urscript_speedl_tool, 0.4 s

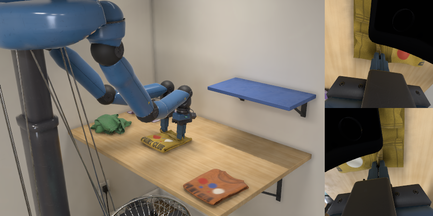R 62 774 1695, -11 99 -9, 74 14 66, 7. L -20 773 1788, -10 99 -9, -74 -14 -66, 2. Base. Camera 815, -1 34 94, 100 4 0

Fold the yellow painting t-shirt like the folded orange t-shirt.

speedl(in_tool([0.001, -0.013, 0.002, 0.00, 0.00, 0.00]), a=5) # right
rq_move(245) # right
speedl(in_tool([0.000, 0.012, 0.004, 0.01, 0.00, 0.00]), a=5) # left
rq_move(208) # left
set_base([0.000, 0.000, 0.000])
